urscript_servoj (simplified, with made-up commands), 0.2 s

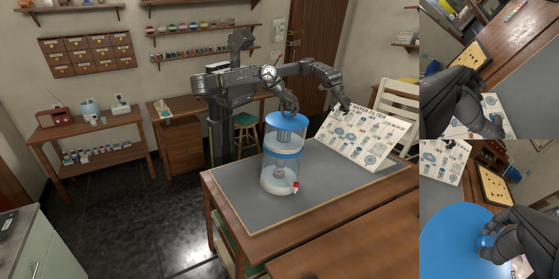R joints 122 48 -105 94 100 -62 14, 572 -180 1171, 4 -5 -100, 85 53 0, 19, tips 12 22 104, 20 51 105, 6 55 104, -8 36 47, -18 35 43. L joints 105 47 -101 87 83 -57 30, 631 211 1064, 0 -1 -100, -97 26 0, 34, tips 13 -7 93, 13 -71 93, 5 -37 62, -8 -34 56, -18 -33 50. Torso joints 722. Base. Camera 1044 -946 1570, -70 50 -52, 61 79 -7
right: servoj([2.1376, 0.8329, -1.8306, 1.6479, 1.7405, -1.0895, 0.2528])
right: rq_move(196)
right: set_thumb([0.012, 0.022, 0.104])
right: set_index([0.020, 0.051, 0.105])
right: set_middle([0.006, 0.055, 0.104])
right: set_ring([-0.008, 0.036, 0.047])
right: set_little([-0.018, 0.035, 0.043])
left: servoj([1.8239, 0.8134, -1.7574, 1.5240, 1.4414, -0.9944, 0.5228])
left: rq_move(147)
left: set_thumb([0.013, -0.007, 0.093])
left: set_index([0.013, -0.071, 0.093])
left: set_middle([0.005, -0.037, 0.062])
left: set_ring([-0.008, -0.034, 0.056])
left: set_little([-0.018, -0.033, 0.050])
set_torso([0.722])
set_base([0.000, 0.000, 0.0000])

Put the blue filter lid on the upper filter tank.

right: servoj([2.1333, 0.8310, -1.8303, 1.6366, 1.7423, -1.0895, 0.2428])
right: rq_move(244)
right: set_thumb([0.015, 0.053, 0.091])
right: set_index([0.017, 0.035, 0.099])
right: set_middle([0.004, 0.041, 0.098])
right: set_ring([-0.008, 0.036, 0.046])
right: set_little([-0.018, 0.034, 0.044])
left: servoj([1.8232, 0.8115, -1.7573, 1.5209, 1.4423, -0.9944, 0.5215])
left: rq_move(146)
left: set_index([0.013, -0.072, 0.093])
left: set_ring([-0.008, -0.034, 0.055])
left: set_little([-0.018, -0.032, 0.050])
set_base([0.000, 0.000, -0.0004])
